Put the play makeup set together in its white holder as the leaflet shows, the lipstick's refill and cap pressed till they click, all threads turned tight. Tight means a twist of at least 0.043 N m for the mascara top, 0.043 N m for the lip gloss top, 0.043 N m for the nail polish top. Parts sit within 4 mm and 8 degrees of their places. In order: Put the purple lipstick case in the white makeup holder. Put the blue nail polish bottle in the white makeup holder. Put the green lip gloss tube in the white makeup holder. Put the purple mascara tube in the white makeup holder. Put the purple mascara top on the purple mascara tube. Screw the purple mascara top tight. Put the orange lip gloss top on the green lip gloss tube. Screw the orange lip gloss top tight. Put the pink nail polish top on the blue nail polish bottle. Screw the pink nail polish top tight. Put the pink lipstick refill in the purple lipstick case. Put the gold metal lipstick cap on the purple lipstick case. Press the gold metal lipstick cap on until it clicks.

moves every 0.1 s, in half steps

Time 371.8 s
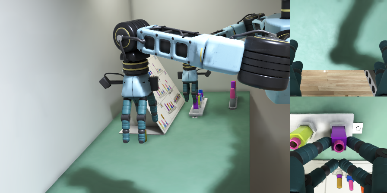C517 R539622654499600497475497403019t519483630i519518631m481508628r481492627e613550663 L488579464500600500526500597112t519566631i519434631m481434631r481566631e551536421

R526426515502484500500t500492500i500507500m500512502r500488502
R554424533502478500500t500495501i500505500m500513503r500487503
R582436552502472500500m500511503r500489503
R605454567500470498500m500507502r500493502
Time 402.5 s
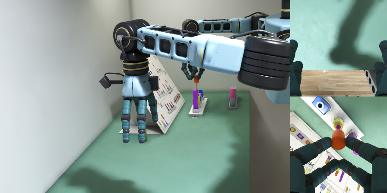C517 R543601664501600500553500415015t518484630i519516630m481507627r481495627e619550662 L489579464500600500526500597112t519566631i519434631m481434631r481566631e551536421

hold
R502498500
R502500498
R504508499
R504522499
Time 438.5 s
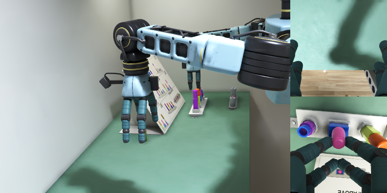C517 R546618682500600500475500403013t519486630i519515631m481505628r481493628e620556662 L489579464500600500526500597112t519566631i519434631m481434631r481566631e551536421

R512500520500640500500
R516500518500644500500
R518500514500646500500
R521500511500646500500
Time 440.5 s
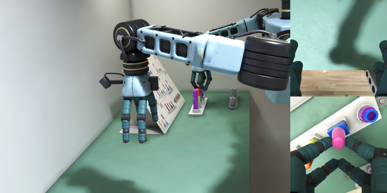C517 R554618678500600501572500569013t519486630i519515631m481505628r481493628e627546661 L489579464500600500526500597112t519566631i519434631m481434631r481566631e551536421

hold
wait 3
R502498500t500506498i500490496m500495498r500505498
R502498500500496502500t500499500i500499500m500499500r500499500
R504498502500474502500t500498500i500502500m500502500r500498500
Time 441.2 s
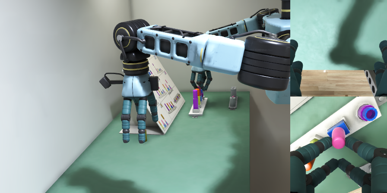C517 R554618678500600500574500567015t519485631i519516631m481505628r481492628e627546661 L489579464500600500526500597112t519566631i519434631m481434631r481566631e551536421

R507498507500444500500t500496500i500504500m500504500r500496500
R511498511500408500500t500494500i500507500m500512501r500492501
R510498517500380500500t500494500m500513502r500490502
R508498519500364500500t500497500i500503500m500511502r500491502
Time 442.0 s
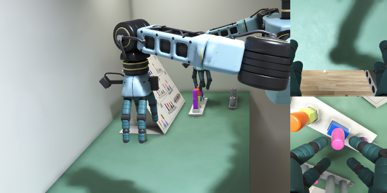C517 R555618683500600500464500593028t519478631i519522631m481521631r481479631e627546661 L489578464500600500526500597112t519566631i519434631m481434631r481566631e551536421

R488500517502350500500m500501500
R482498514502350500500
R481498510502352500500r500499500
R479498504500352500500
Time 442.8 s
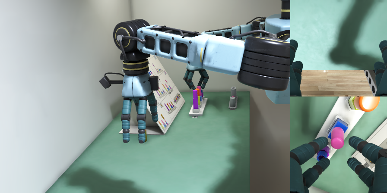C517 R549618686500600500409500458028t519478631i519522631m481522631r481478631e621555662 L489578464500600500526500597112t519566631i519434631m481434631r481566631e551536421

R486498482502352500500
R489498478500352500500
R493498479500356500500
R496498479500374500500
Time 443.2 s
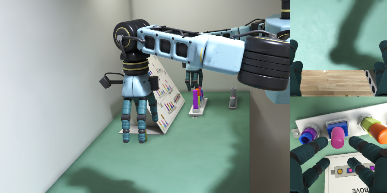C517 R546618683500600500468500405028t519478631i519522631m481522631r481478631e620557662 L489579464500600500526500597112t519566631i519434631m481434631r481566631e551536421

R500498484500400500500
R501498488500436500500
R503498494500466500500
hold
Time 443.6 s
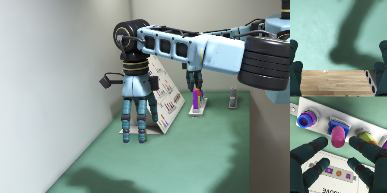C517 R546618681500600500512500401028t519478631i519522631m481522631r481478631e620557662 L489579464500600500526500597112t519566631i519434631m481434631r481566631e551536421

hold
hold
hold
R502500500t500505500i500494500m500495500r500505500
R502502500t500503500i500497499m500498500r500502500
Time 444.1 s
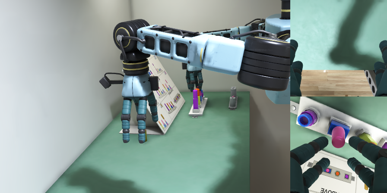C517 R546618681500600500514500401026t519479631i519521631m481521631r481479631e620557662 L489579464500600500526500597112t519566631i519434631m481434631r481566631e551536421

Rt500504499i500492498m500492498r500508498
Rt500504500i500495500m500496500r500504500
Rm500496501r500504501
Rt500503501i500502501m500497501r500503501
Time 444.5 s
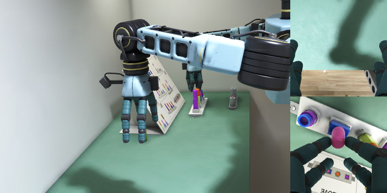C517 R546618681500600500513500401016t519483631i519516631m481515631r481484631e620557662 L489579464500600500526500597112t519566631i519434631m481434631r481566631e551536421

Rt500498500m500496500r500504500
R502502500500502500500t500502499i500495498
R502502502500514500500t500507497i500487496m500491496r500509496
R503502504500532500500t500512496i500481493m500485493r500515493
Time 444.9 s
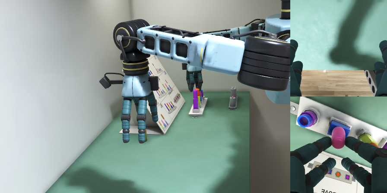C517 R546618681500600500513500401016t519484631i519516631m481512631r481488631e620557662 L489579464500600500526500597112t519566631i519434631m481434631r481566631e551536421

R503500508500562500500t500512496i500481493m500486493r500514493
R504500513500588500500
R506500517500612500500m500491496r500509496
R510500519500628500500i500482492
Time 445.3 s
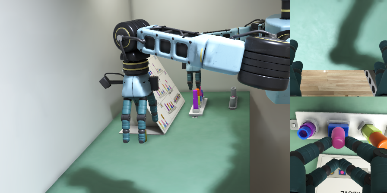C517 R546618683500600500471500404013t519485630i519514631m481506628r481494628e620557662 L489579464500600500526500597112t519566631i519434631m481434631r481566631e551536421

R514500518500638500500
R518500516500642500500
R521500513500644500500
R523500509500644500500
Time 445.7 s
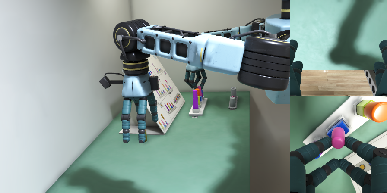C517 R549618686500600500413500451013t519485630i519514631m481506628r481494628e621556662 L489579464500600500526500597112t519566631i519434631m481434631r481566631e551536421

R524500503500644500500
R524500499500644500500
R523500495500644500500
R523500493500644500500
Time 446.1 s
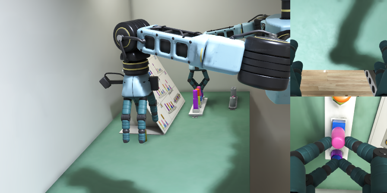C517 R552618686500600500404500527013t519485630i519514631m481506628r481494628e624552662 L489579464500600500526500597112t519566631i519434631m481434631r481566631e551536421

R522500489500644500500
R518500484500640500500
R514500484500620500500
R510500487500594500500
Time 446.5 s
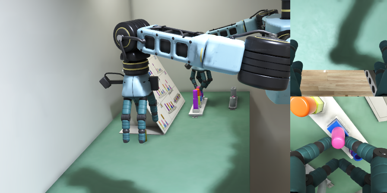C517 R555618684500600500449500586013t519485630i519514631m481506628r481494628e626547662 L489578464500600500526500597112t519566631i519434631m481434631r481566631e551536421

R505500491500558500500
R503500494500530500500
hold
hold
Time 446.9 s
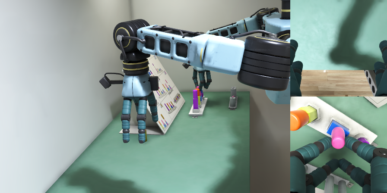C517 R555618683500600500472500596013t519485630i519514631m481506628r481494628e627545661 L489579464500600500526500597112t519566631i519434631m481434631r481566631e551536421

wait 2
Rt500509497i500486495m500493497r500507497
R502498500500498500500t500503499i500495498m500498499r500502499
R502498502500484500500t500499500i500501500m500501500r500499500
R500496504500468500500t500497500i500503500m500503500r500497500
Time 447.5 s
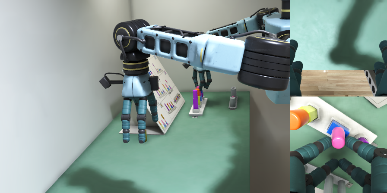C517 R555618683500600500469500595016t519484631i519516631m481507628r481493628e627545661 L489579464500600500526500597112t519566631i519434631m481434631r481566631e551536421

R497496508500448500500t500495500i500505500m500505500r500495500
R497496510500434500500t500493500i500506499m500511501r500489501
R497496508500436500500t500496500i500505500m500511502r500489502
R497498506500446500500m500509502r500491502
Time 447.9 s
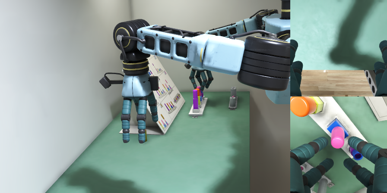C517 R555618684500600500440500580028t519478631i519522631m481517630r481483630e626547662 L489578464500600500526500597112t519566631i519434631m481434631r481566631e551536421

R498498504500464500500i500501500m500506501
Rm500504501r500497501
Rr500498501
hold
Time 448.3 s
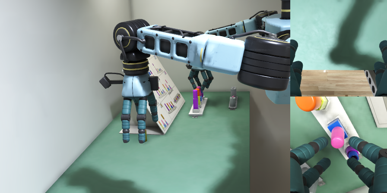C517 R554618685500600500431500572028t519478631i519522631m481522631r481479631e626548662 L489578464500600500526500597112t519566631i519434631m481434631r481566631e551536421

hold
hold
R502500496t500511500i500489500m500490500r500510500
hold
R504500497t500501500i500497499m500497499r500504499
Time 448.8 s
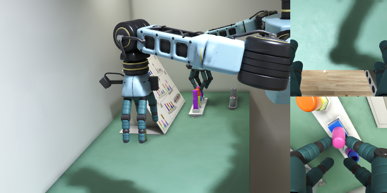C517 R554618685500600500431500572015t518485631i519516632m481514631r481486631e626548662 L489578464500600500526500597112t519566631i519434631m481434631r481566631e551536421

Rt500503498i500492497m500492497r500509497
Rt500508496i500485493m500487494r500514494
Rt500511495i500483493m500485493r500516493
R502500498t500511496m500489495
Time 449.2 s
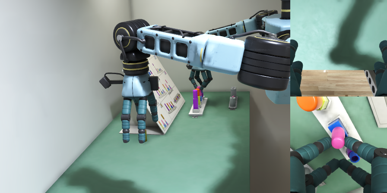C517 R554618685500600500431500572013t518485630i519514630m481507627r481495628e626548662 L489579464500600500526500597112t519566631i519434631m481434631r481566631e551536421

R502502498502502502500t500511496
R502502496502514500500
R505500495500532500500
R507500491500558500500
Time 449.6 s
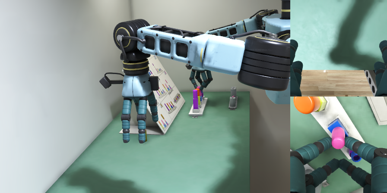C517 R555618684500600500438500579013t518485630i519514630m481506627r481495628e626547662 L489578464500600500526500597112t519566631i519434631m481434631r481566631e551536421

R508500487500584500500
R508500483500608500500
R507500479500620500500
R504500480500614502500
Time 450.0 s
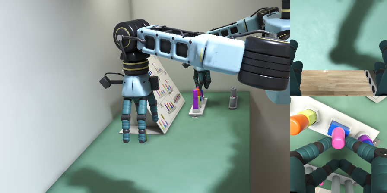C517 R556618682500600500490500600013t518485630i519514630m481506627r481495628e627545661 L489579464500600500526500597112t519566631i519434631m481434631r481566631e551536421

R502500482500600500500
R502500486500580500500
R501500490500560500500
R501500494500538500500t501507498i500489496m500497499r500503499
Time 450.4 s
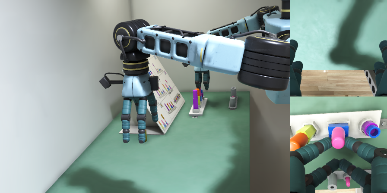C517 R556618680500600501533500595013t518485630i519514630m481506627r481495628e628544661 L489579464500600500526500597112t519566631i519434631m481434631r481566631e551536421

Rt501506499i500491497m500498500r500501500
Rt501507498i500489496m500496499r500503498
Rt501508497i500487495m500494498r500506497
Rt500509496i500485494m500493496r500507496
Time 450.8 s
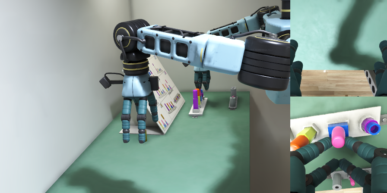C517 R555618679500600501538500593013t518485630i519515630m481506628r481494628e628544661 L489579464500600500526500597112t519566631i519434631m481434631r481566631e551536421

Rt500510496i500483493m500491496r500509496
R502500498500502500500
R500500498500510500500
R500500496500520500500m500492496
R499500494500530500500
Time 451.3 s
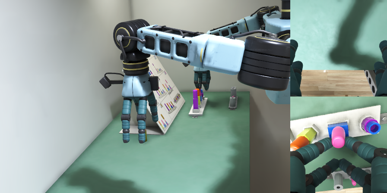C517 R555618679500600501541500591013t518486630i519514630m481506628r481494628e627544661 L489579464500600500526500597112t519566631i519434631m481434631r481566631e551536421

R499500494500536500500
R499500496500528500500
hold
hold
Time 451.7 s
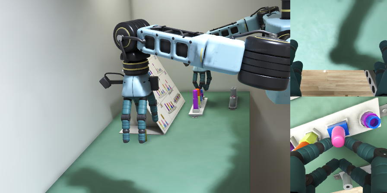C517 R555618679500600501555500584012t517486630i519514630m481506628r481494628e627544661 L489579464500600500526500597112t519566631i519434631m481434631r481566631e551536421

R502500498
hold
hold
Rt501507498i499488495m500494497r500506497
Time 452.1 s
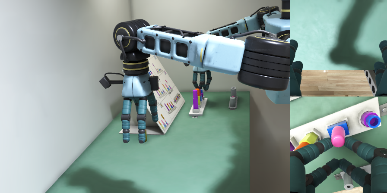C517 R555618678500600501556500583012t517486630i519514630m481506628r481494628e627544661 L489579464500600500526500597112t519566631i519434631m481434631r481566631e550536421

R502496500t500502499i500496499m500498499r500502499
R502488500t500499500i500501500m500501500r500499500
R502474500500496500500t500497500i500503500m500503500r500497500
R501452494500478502500t500495500i500505500m500505500r500495500e506490499
R500432486500460502500t501492501i500507500m500511502r500488502
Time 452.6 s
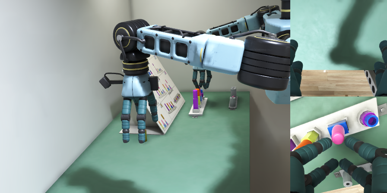C517 R555615678500600500553500585018t517482630i519517631m481509628r481491628e628543661 L488579464500600500526500597112t519566631i519434631m481434631r481566631e551536421

R493430459500440500500t501495500m500512502r500488502
R484440430500428500500t501498500m500510502r500490502
R477456405500420498500r500494501
R473472394500418500500t500500501m500504501r500496501
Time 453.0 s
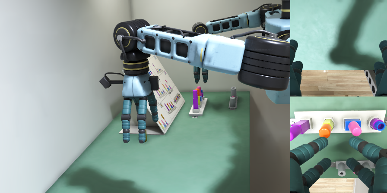C517 R553605670499600501520499598029t519478630i519522631m481521630r481480630e629542661 L489578464500600500526500597112t519566631i519434631m481434631r481566631e551536421

R474496398498418500500t500499501
R475518410498422500500
R483538438498444500500
R492548465498468500500
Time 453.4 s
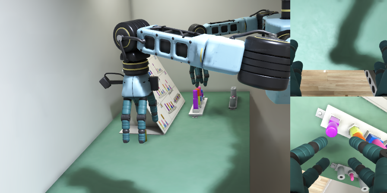C517 R548606655500600501478499598030t519477631i519523631m481523631r481478631e625549662 L488579464500600500526500597112t519566631i519434631m481434631r481566631e551536421

R498544486
R500534496
R502520498
hold
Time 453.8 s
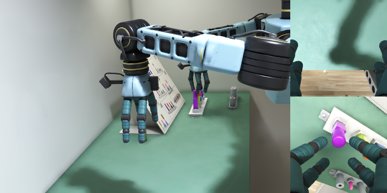C517 R548613653500600500473500596030t519477631i519523631m481523631r481478631e624551662 L489579464500600500526500597112t519566631i519434631m481434631r481566631e551536421

hold
R502500500
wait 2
R500502500t500512500i500489500m500489500r500511500
R500502500502498500500
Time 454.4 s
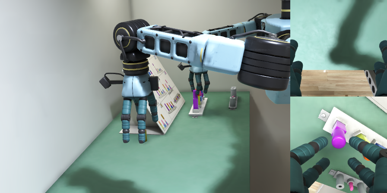C517 R548613654500600500473500596025t519479631i519521631m481521631r481479631e624551662 L489579464500600500526500597112t519566631i519434631m481434631r481566631e551536421

Rt500504500i500497500m500497500r500503500
Rt500504498i500494498m500495498r500506498
R502502500500500500500t500508496i500486494m500489495r500511495
Rt500511495i500482492m500484493r500516493
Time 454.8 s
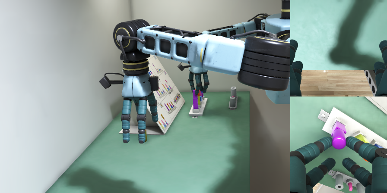C517 R548614654500600501472499596015t519485631i519516631m481511629r481489629e624551662 L489579464500600500526500597112t519566631i519434631m481434631r481566631e551536421

Rm500488495
R502502498500502500500t500512496i500482493m500492497
R502502496500514500500
R503502494500530500500
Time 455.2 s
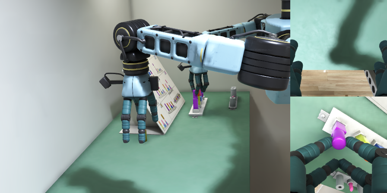C517 R548614653500600500474500597014t518486631i519516630m481506627r481494627e624552662 L489579464500600500526500597112t519566631i519434631m481434631r481566631e551536421

R503502492500550500500
R503502490500562500500
R503502490500562500500
R501502492500552500500
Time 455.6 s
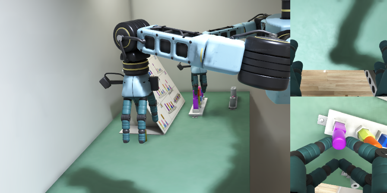C517 R548614652500600501498499600014t518486631i519516630m481506628r481494627e624552662 L489579464500600500526500597112t519566631i519434631m481434631r481566631e551536421

R501500494500534500500
hold
hold
R502502500
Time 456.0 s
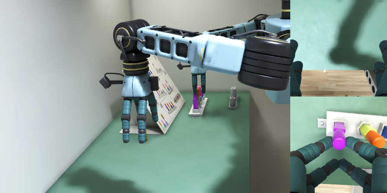C517 R548614651500600501516499599014t518486631i519516631m481506628r481494627e624552662 L489579464500600500526500597112t519566631i519434631m481434631r481566631e551536421

R502502500500502500500
hold
hold
R502500498500510500500
R500500498500522500500
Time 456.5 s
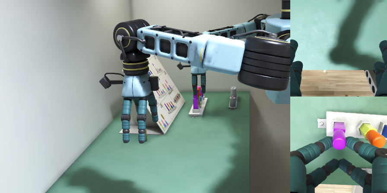C517 R548614651500600501519499598014t518486631i519516631m481506628r481494627e624552662 L489579464500600500526500597112t519566631i519434631m481434631r481566631e551536421

R500502496500532500500
R501502494500536500500
R500502496500528500500
hold
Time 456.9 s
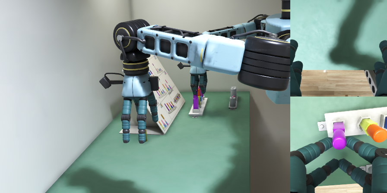C517 R548614650500600501535499594014t518486631i519516631m481506628r481494627e623552662 L489579464500600500526500597112t519566631i519434631m481434631r481566631e551536421

hold
Ri499481492
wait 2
R502500500t501506498i499490497m500496498r500504498
R502496500t500501500i500501500m500501500r500501500
R502488500t500498500i500502500m500502500r500498500
